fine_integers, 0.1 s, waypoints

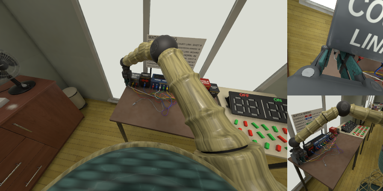R 871 204 52, -1 -1 -100, -15 -99 1, 23. Base. Camera 129 5 697, 67 4 -74, 6 -100 0
87142,20352,5250,31260,-2356,-160,2341,0,0,0

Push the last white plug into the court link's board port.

87064,20342,5820,31288,-2449,-51,2341,-7,2,-8
